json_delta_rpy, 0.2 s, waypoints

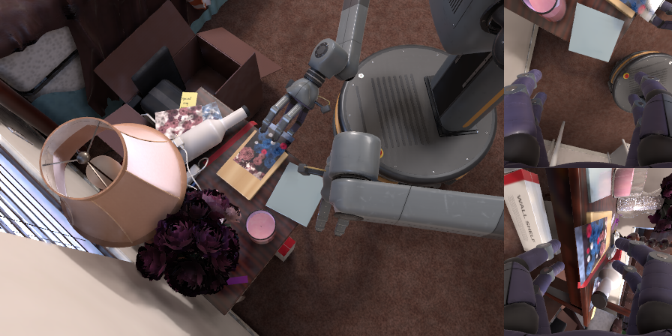R 560 178 17, 64 64 -43, 30 30 90, 91, tips 22 -55 176, 22 55 176, -22 55 176, -22 -55 176. L 443 422 193, -2 -4 -100, -32 -94 4, 151, tips 22 88 176, 22 -88 176, -22 -88 176, -22 88 176. Camera 599 641 1072, 4 -32 -95, -99 8 -7

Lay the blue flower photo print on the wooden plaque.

{"right": {"position": {"x": -1.3, "y": -0.5, "z": -4.9}, "rotation": {"roll": -2.3, "pitch": 2.3, "yaw": 0.0}, "thumb": {"thumb_x": 0.0, "thumb_y": -0.1, "thumb_z": -0.1}, "index": {"index_x": 0.0, "index_y": -0.2, "index_z": 0.2}, "middle": {"middle_x": 0.0, "middle_y": -0.1, "middle_z": -0.6}, "ring": {"ring_x": 0.0, "ring_y": 0.1, "ring_z": 0.2}}, "left": {"position": {"x": 25.7, "y": -23.8, "z": -26.2}, "rotation": {"roll": -0.7, "pitch": -0.2, "yaw": -5.6}}}
